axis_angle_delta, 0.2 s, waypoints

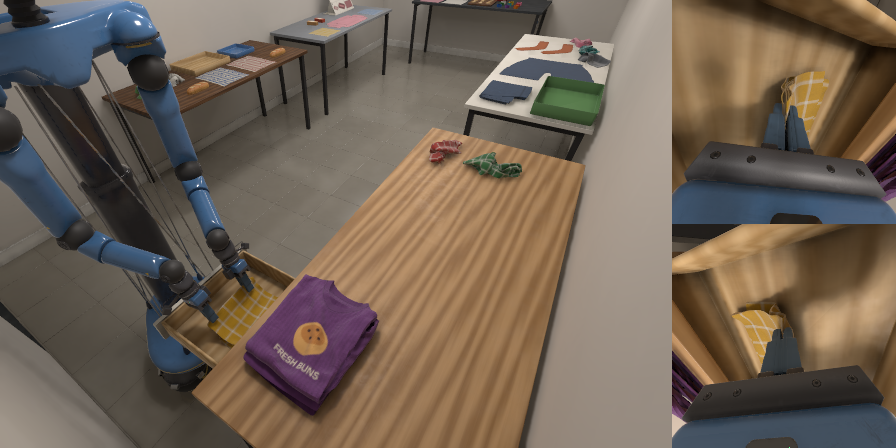R 456 -94 755, 43 5 -90, -90 -2 -43, 2. L 464 71 748, 42 -2 -91, 91 4 42, 7. Base. Camera 1211 -364 1798, -43 59 -68, 82 57 -4

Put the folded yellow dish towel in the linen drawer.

right position: -1.3 0.0 -2.0; rotation: -0.09 -0.99 0.13 0.6; gripper: 0.1
left position: -1.2 -0.1 -1.7; rotation: -0.10 -0.99 0.02 1.0; gripper: 0.3
base: 0.0 0.0 0.0
